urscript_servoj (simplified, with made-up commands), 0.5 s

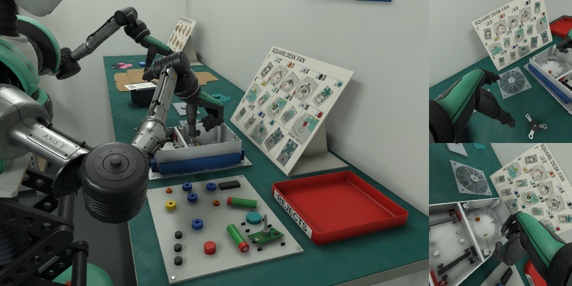R joints 74 43 -56 119 53 -82 29, 518 -75 83, 5 -9 -100, 83 55 -1, 13, tips 17 27 106, 17 67 108, 6 43 74, -10 40 66, -21 39 59. L joints 37 68 0 128 79 -83 40, 470 244 170, -3 -30 -95, -100 10 0, 96, tips 15 12 123, 21 -106 124, 4 -106 125, -12 -107 122, -28 -104 102. Torso joints 163. Base. Camera 288 -856 433, 29 86 -42, 95 -31 2
right: servoj([1.2899, 0.7521, -0.9777, 2.0836, 0.9290, -1.4338, 0.5082])
right: rq_move(220)
right: set_thumb([0.017, 0.027, 0.106])
right: set_index([0.017, 0.067, 0.108])
right: set_middle([0.006, 0.043, 0.074])
right: set_ring([-0.010, 0.040, 0.066])
right: set_little([-0.021, 0.039, 0.059])
left: servoj([0.6450, 1.1851, 0.0043, 2.2323, 1.3789, -1.4458, 0.7043])
left: rq_move(0)
left: set_thumb([0.015, 0.012, 0.123])
left: set_index([0.021, -0.106, 0.124])
left: set_middle([0.004, -0.106, 0.125])
left: set_ring([-0.012, -0.107, 0.122])
left: set_little([-0.028, -0.104, 0.102])
set_torso([0.163])
set_base([0.000, 0.000, 0.0000])

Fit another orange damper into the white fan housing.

right: servoj([1.0919, 1.2335, -0.8959, 2.2602, 0.9402, -1.1746, 0.2577])
right: set_thumb([0.017, 0.028, 0.106])
right: set_index([0.017, 0.066, 0.108])
